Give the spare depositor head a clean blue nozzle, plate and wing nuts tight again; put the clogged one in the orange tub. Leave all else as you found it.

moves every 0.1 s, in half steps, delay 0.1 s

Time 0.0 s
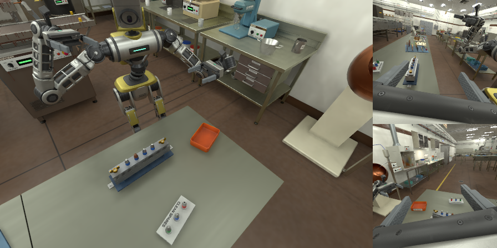C547 R407568409588507453454482413110e336631420 L512610435416507447447506585110e531649516

hold
B504500494
B515500481
B528499463
R500502494 L500502494 B539498448
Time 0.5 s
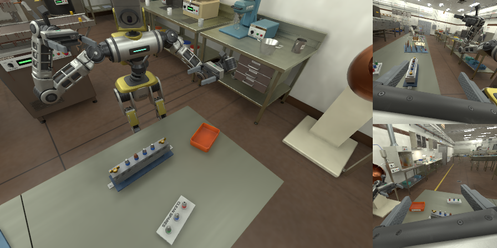C547 R405568406586507449451481415110e335631420 L511609429414507450450506587110e533649511

L499502494 B545498440
B546498440
B541498446
B532498458
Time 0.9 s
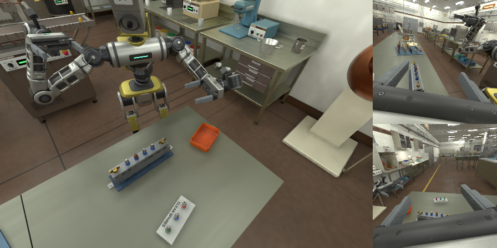C547 R396568393575507435437482425110e329631420 L504610396406507467467506594110e540649475

B519499474
hold
R503498503 L503498505
hold
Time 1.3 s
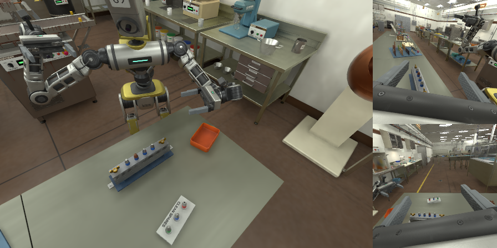C547 R392568389571507430432482429110e327631420 L500610385404507473473506596110e541649457

R500502500 L500500500
hold
R500500500
hold
hold
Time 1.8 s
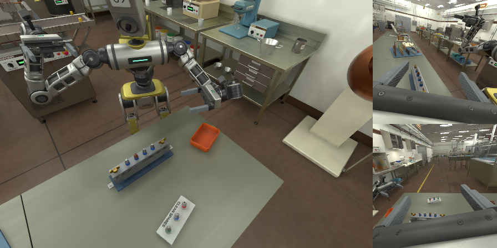C547 R392568389571507430432482429110e327631420 L500610386404507473473506596110e541649458

hold
R499508494502500501500 L497502495502496500500
R496516484505502503500 L490506486506492499500
R494526475507502504500 L483510473511486495500
R494534467509502504500 L479512464515480494500
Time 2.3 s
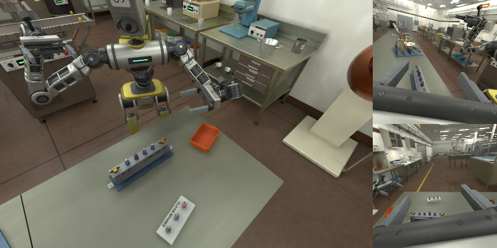C547 R392570388571509430432482429110e327632420 L499610384405508470470504595110e541649458

R492544459512504505500 L475518457519476493500
R492554452512506507500 L474522453521472493500
R493562448515506509500 L474522453523470492500
R493564446515506509500 L476524454522470490500
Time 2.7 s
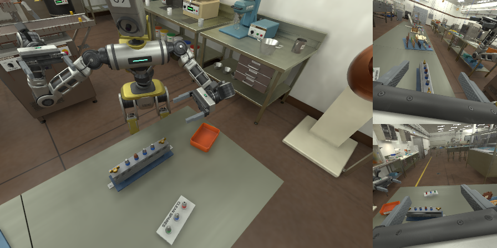C547 R390579379568518429431485430110e329638421 L494614375412518455454493588110e541648457

R498566449515506511500 L480526460522470490500
R502570450515506511500 L483528463523470492500
R505572455515506509500 L484530467523470492500
R511574460515506509500 L485530471523470492500
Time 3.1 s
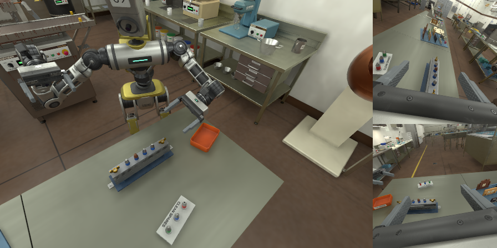C547 R389594367563531429429488431110e330643424 L489620366426533441434483573110e542645455

R517574467516506508500 L487530474523470492500
R522576472516506508500 L488532478523470492460e488492476
R525578477517506510500 L490532484522470490460e484494475
R529576483517506510500 L493534487522470490460
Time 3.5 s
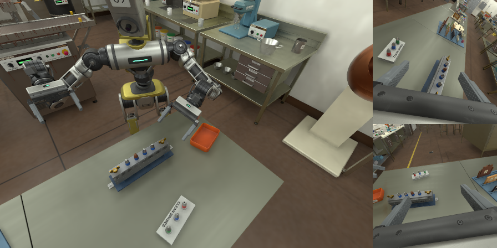C547 R393611360558543431426491433110e331646427 L486627360443548433418476553098e540643450

R532574488517506510500 L494534491523470492483
R537574491519506510460 L492534494523470492500
R540572494519508512460 L492532500523470492500
R540568496522508513460 L493532504525470492500
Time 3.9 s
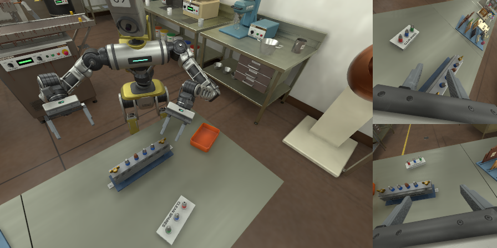C547 R400628356551557435424495435092e331645426 L484634358462563432407475528052e537641445

R542562494522508513500e532498453 L492532508525472492500
R544558487524508513500e548508445 L491532513523472492500
R548550476524508515500e562508435 L492532516522470490500
R547540466524508515500 L492530518522470490500
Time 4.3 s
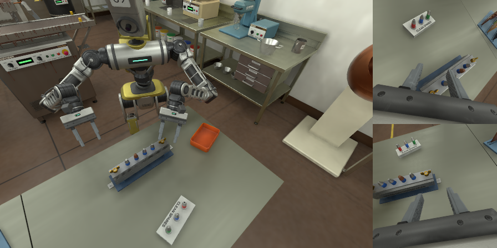C547 R409642354541572443420497440052e337644417 L482641360481576438402478503052e532639439

R550534459524508515500 L489528523523470492500e481478474
R551528456524508515500 L486526528523470492500e491464473
R550520459524508513500 L485524531523472492500e491458473
R546514460521508511500e570472452 L485522532523472492500e487460474
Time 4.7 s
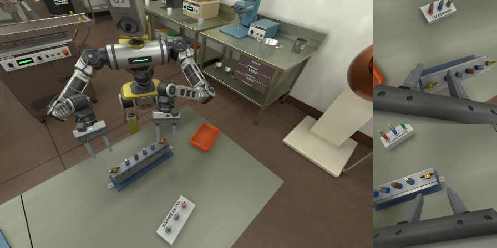C547 R420650345528585456417499445052e355644402 L480648365500587450404487477052e528635434

R541510465517506510500e553464458 L485518532521474493500e486464477
R534508471515504509500e548468468 L486514528519478493500e485472479
R525504477510504506500 L488510519514484497500e488476484
R517502485507502502500 L493506512508490498500e494486491
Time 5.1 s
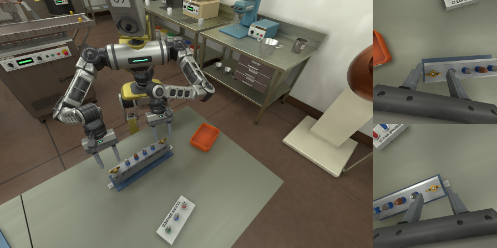C547 R429652338519593468414500449052e368637392 L477652371514593466410497457052e525627429

R509500494502502501500 Le497494497
L499500502
R500500500500500500500 L500500500500500500500
hold
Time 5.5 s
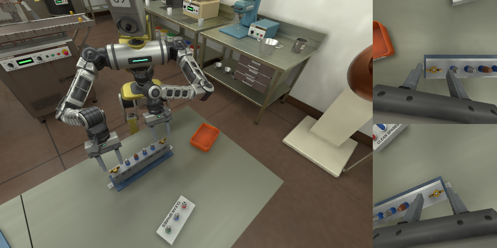C547 R432652336517594470413500450052e372635391 L476652373516594469412500453052e524625428

R500502500 L500502500
R500508500 L500508500
R498516500500502500500 L498518500e504496501
R498528499 L498528500e509492502
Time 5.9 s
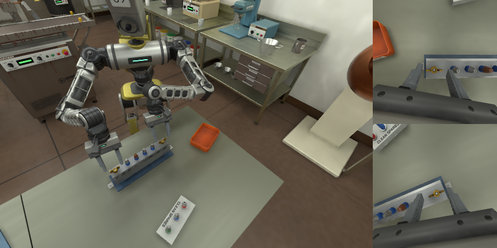C547 R432653336517594470413500450052e372636391 L476653373516594469412500453052e524625428

R498534499500502500500 L500532498e509492502
R498530500 L500528498e509492502
R500520500 L500520500e506492500
R500510500 Le504494501
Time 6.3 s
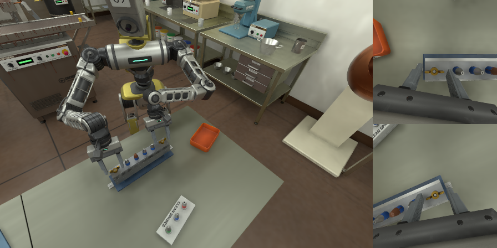C547 R431660335516594470413500451052e371639392 L476660373516594469412500453052e526624428

L500502500
hold
R500500500500502500480 L500502500502500500479
hold
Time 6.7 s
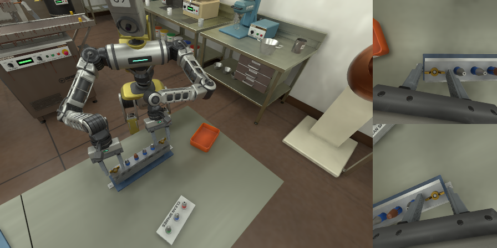C547 R431661335516594470413500451052e371639393 L476661373516594469412500453052e526623428

hold
hold
R500500500500496500500 L500498500500498500500
R500500500500482500504 L500498500500484500500
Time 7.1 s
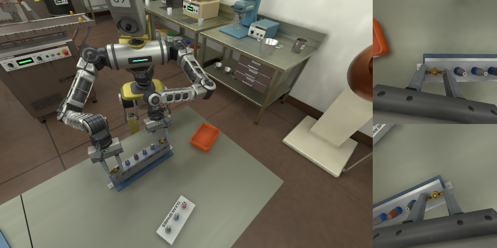C547 R431661335516594470412500452039e371639393 L476661373516594470412500453039e526623428

R500500500500468500500 L500498500500470500504e489480488
R502500500500462500500 L500498500500462500500e488464484
R502500500500462500500 L500498500500460500500e486466485
R502500500500462500500 L500500500500462500500e486466487
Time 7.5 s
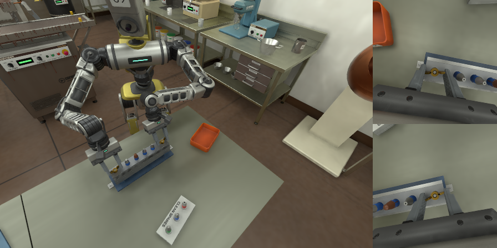C547 R431661336523594475426500433039e369638393 L476661373523594475425500434039e524619426

R500500500500464500513 L500500500500464500513e487468489
R500500500500478498500 L498498500500478500500
R504500499 L497500503
R520500489 L483500515e495484495
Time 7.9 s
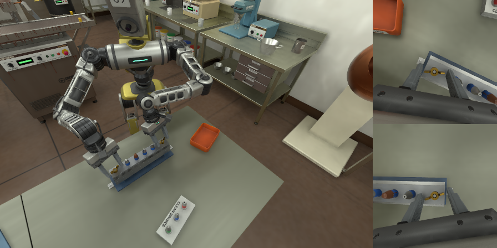C547 R431661335528594480442500419052e367637392 L476661373527594480440500420052e521613424

R531500474 L470500528e492474494
R512500464500504502500 L488500534500504500500
R486500467500508502500 L514500532500508500500
R478500495500510500500 L524500504500510500500
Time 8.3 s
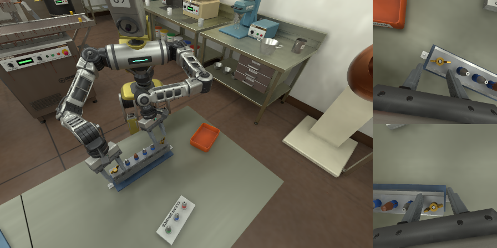C547 R434661330527594480440500420052e373635390 L473661379527594479438500421052e521610423

R479498524500510498500 L520500474500512500500
R474500535500510500500 L526500465500510500500
R465500531500510500500 L534500469500510500500
R460502520500510500500 L540500478500510500500
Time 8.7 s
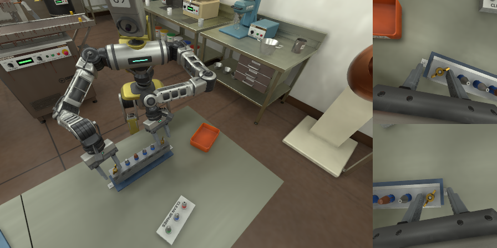C547 R429661334526594477434500425052e368637392 L478661375525594477432500426052e525610425

R458502506500508500500 L539500492500510500500
R465500492500508502500 L534500506500510500500
R474498480500510502500 L527500518500510500500
R486498468500510500500 L517500529500510500500
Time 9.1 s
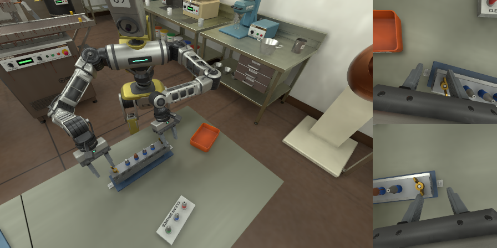C547 R421661335524594476429500429052e361638395 L486661374523594475426500432052e531609429

R497500464500510500500 L503500536500510500500
R514500464500510500500 L489500538500512500500
R527498467500510500500 L478502534502512500500
R533498475500510500500 L469502524502510500500
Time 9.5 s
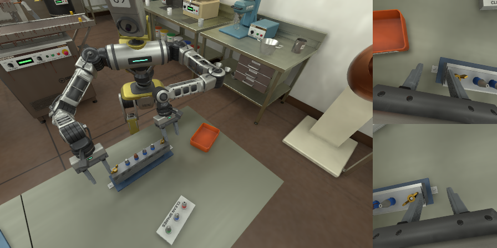C547 R422661327522594475424501435052e364635392 L486661381521594473421500439052e537610432

R536500489500508500500 L464500513500510500500
R534500504498508500500 L465498498500512500500
R527500518498510500500 L469500485500510500500
R518500531500510498500 L478500470500510500500
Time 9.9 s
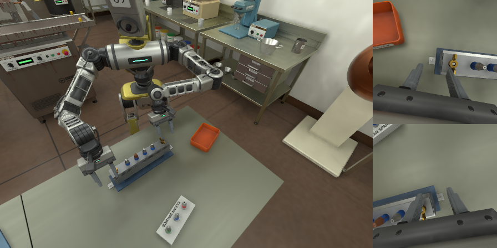C547 R429661326520594473420500440052e371634390 L479661383519594472416500445052e534610430

R508502539500510500500e493522512 L490500461500512500500
R492502541500510500500e483522515 L506498457500512500500
R481502542502508500500e473518517 L518498456498510500500
R469502534502508500500 L530498462498510500500
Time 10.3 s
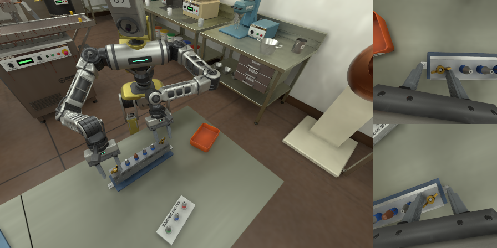C547 R429661334519594471415500447052e370638392 L478661375517594471412501452052e530610428

R465500523500510500500 L534500473500510500500
R463500509500510500500 L536500487500510500500
R466500496500510502500 L533500502498510500500
R472500480500510502500 L527500518500510500500
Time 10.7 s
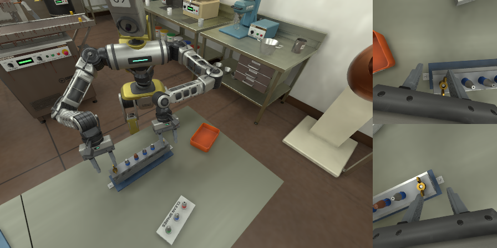C547 R422661338517594470412501453052e363640396 L485661370514594469409500460052e534609430

R482498469500508500500 L519500528500510500500
R495498462500508500500 L507502537500510500500
R509500461500510500500 L496502540502510500500
R520500464500510500500 L484502537502510500500
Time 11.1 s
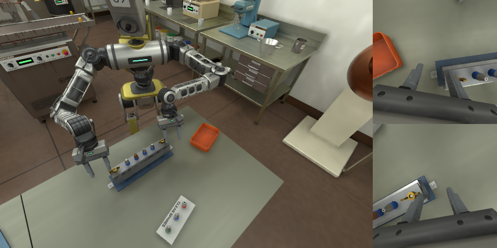C547 R419661331514594469409500459052e363638395 L488660376511594467406500467052e540609435

R528500472498510500500 L474500529500512500500
R533500486498510500500 L469500516500512500500
R535500502500510500500 L466500502500510500500
R529500516500510500500 L469500485500510500500
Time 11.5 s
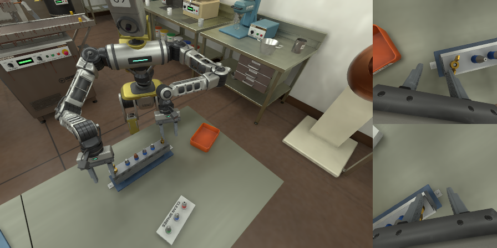C547 R425661326511594468406500466052e371636391 L483660381509594467403500474052e541609436

R522500530500510500500 L473500474500512500500
R512500540500508500500e486502503 L485500463500512500500
R499500546500508500500e473502507 L497498455500510500500
R486500545500510500500e465502509 L509498452500510502500
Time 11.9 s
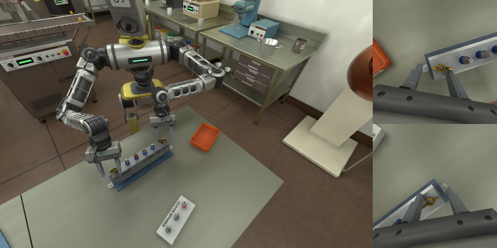C547 R429660333509594467404500473052e372637391 L478661375506594467401501483052e536610432

R479502538500508500500e461496508 L517500459500510500500
R484500520e472494505 L513500476
R494500508502502500500
hold
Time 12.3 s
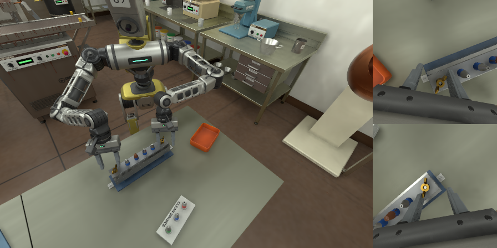C547 R426660340508594466403500477052e365637393 L480660368505594467401501488052e535609431

hold
R484500500 L516500496
R467500500 L532500494
R464500488 L536500505
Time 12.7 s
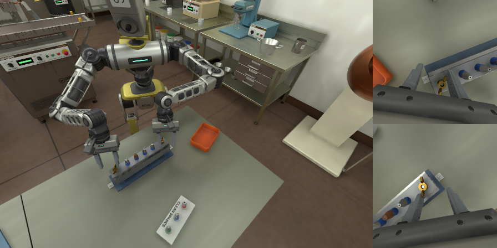C547 R423660340508594467402500478052e364637393 L482660368504594466401501488052e535609431

R471500476 L534500520
R483500463 L523500535e531496527
R495498454 L509502545500500500500e527496524
R512500456 L493502545e516496515
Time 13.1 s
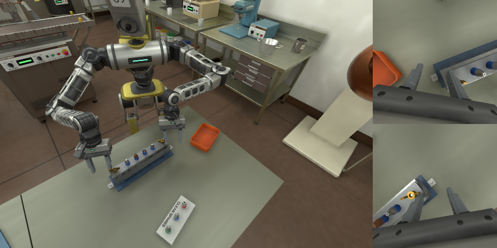C547 R418660334508594467402500478052e360635394 L488660373504594466401500488052e541609436

R526500463 L480502542
R534500477 L469498526
R537498491 L466498511
R533500510 L466500494
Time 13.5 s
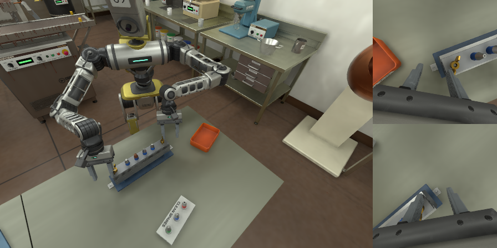C547 R424660327508594467402500478052e368633390 L484660380505594466401501488052e543609438

R529500526 L468500477
R516500539 L478500462
R503502547 L491500455
R489502546 L509498454
